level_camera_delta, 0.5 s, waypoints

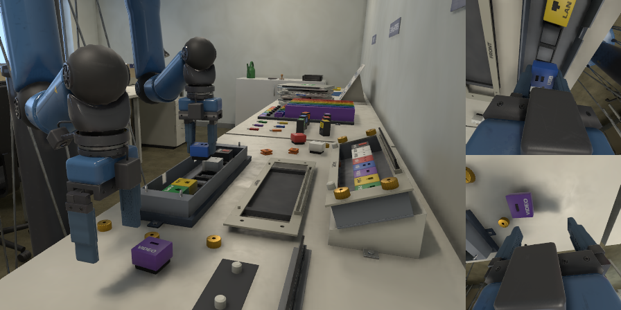R -171 250 461, 0 100 0, -28 0 -96, 94. L -73 222 846, 2 100 -1, -97 2 22, 44. Base. Camera 1118, 0 27 96, 100 -2 0

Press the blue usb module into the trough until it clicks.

R500500500 L497517488501508502490 B500500500
